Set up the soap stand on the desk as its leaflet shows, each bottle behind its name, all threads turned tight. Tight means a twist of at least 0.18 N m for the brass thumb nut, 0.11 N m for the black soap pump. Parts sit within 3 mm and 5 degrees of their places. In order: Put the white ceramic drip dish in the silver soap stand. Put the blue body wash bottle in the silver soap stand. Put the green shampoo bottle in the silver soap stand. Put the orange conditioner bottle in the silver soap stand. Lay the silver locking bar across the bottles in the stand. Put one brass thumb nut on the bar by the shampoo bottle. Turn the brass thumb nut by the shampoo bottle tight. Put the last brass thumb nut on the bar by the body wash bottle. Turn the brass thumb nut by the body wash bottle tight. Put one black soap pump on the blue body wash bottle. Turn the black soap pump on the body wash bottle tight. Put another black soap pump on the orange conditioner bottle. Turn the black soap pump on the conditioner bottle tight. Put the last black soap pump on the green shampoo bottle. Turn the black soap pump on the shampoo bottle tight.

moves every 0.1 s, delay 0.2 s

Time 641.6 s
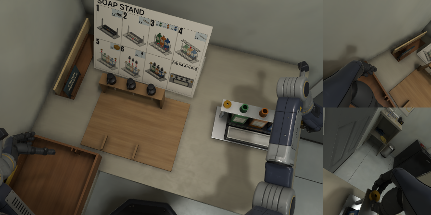C570 R614733323501600501593500464020t513529624i524564625m506563625r490542556l478541551e569696257 L406720299559575530576461447096t515512623i521394624m504394625r487393622l472396602e431720219

R499500498500448500500t500498500
R498500498500445500500e504516456
R499500499500445500500
R499500499500446500500t501500500i500501500m500502500r500499502l501498502
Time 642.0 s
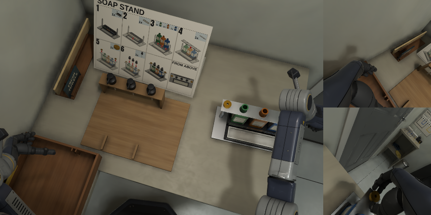C570 R614733322500600500597500523026t514525624i524567625m506566625r490541556l478541551e572704240 L406719299559575530576461447096t515512623i521394624m504394625r487393622l472396602e431720219

R499499499500447500500r500499506l500498505
R499499499500449501500i500502500r500499505l500499504e517488485
R500499499500451501500m501501500l500500503
R501499499501451501500r500500502
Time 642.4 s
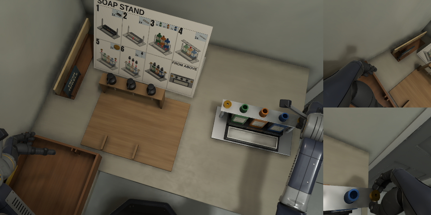C570 R613733322501600499550501587028t514525624i524568625m506568625r490540560l478539555e576702229 L406719299559575530576461447096t515512623i521394624m504394625r487393622l472396602e431720219

R500499499501449501500r500500502l500500502
R499499499500447501500r500500502
R499498500501457501500t500504500i500496500m500495500r500500503l501500503
R499497501501478501500
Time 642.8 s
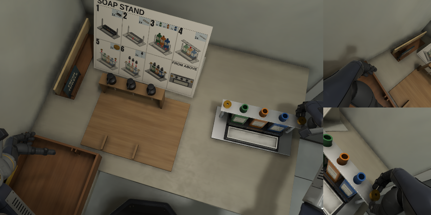C570 R614733322501600499476502597029t515525624i524569625m507568625r490540563l478539557e585692235 L406719299559575530576461447096t515512623i521394624m504394625r487393622l472396602e431720219

Rt500504500i500496500m500495500
Rt500499500i500495500m500496500
Rt501503499i499499499m500498499
Rt501508498i499497499m499496498r500501498l500500498
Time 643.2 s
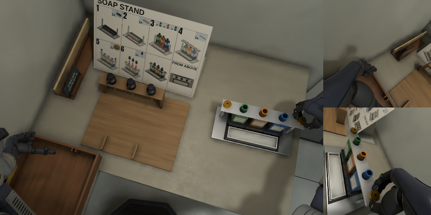C570 R614733323500600499448501586022t515528624i524565625m507564626r490540566l479539560e587687240 L406719299559575530576461447096t515512623i521394624m504394625r487393622l472396602e431720219

Rt501513497i499495498m499494497r500500497
R499499499500511500500l500500497
R499499499500532500500t501509498m500495498r500500497
R499499499500547499500t501506498i499496499m500497499r500500497l501501498e485528470
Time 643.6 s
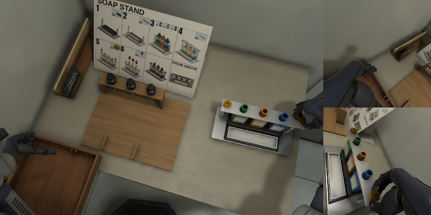C570 R614733323500600499454501589019t515530624i524565625m506563625r490540563l479539557e586689238 L407719299559575530576461447096t515512623i521394624m504394625r487393622l472396602e431720219

R498499499501550499500t501507498i499495499r500500497l501501498
R498499499501550500500t501509498i499494499m500496499r500500497l500501498
R499499500500550500500t502510497m500495498l500500498
R499499500500549500500r500501497l500500498
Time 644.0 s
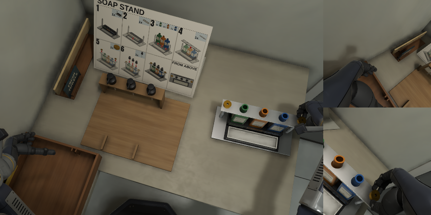C570 R614733322500600500526500597019t514530624i524564625m506563625r490540560l479540555e579700228 L406719299559575530576461447096t515512623i521394624m504394625r487393622l472396602e431720219

R499499500500551500500t502511497l500501498e489506518
R499499500500554500500l500501498
R499499500499554499500r499501499
R500499500499554500500e498486543
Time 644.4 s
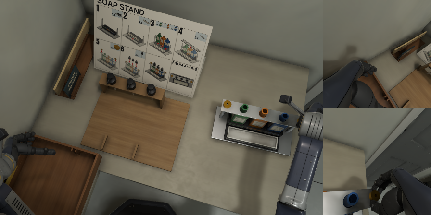C570 R614733322499600500587500550019t513529624i524564625m506563625r491541557l479541552e573704235 L406719299559575530576461447096t515512623i521394624m504394625r487393622l472396602e431720219

R500499499499555500500
R499499499499551500500t503509498i499496499m500497499r500501499
R499498500499532500500t501503500i500499500m500499500r500501500
R499498499499508500500t500499500i500501500m500501500r500499500
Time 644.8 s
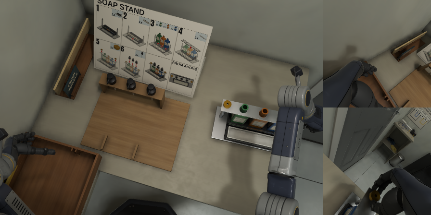C570 R614733322500600501596500472019t513529624i524563625m506562625r490542556l478541551e571697254 L406720299559575530576461447096t515512623i521394624m504394625r487393622l472396602e431720219

R500499499499479500500t501498500i500503500m500502500r500499500e505507482
R500499499499456500500t501497500i500504500m500503500
R498500498499447501500
R498500498500446501500e504514457
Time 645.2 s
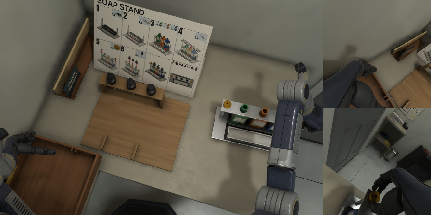C570 R614733323500600500600500496025t513526624i524566625m506565625r490541556l478541551e572700248 L406719299559575530576461447096t515512623i521394624m504394625r487393622l472396602e431720219

R499500499500446501500t500501500i500501500m500502500r500500502l500499501
R499499499500446500500t501500500m500502500r500499504l501498503
R499499499501447500500r500501505l500498505e512495477
R499499499501449501500m500501500r500499505
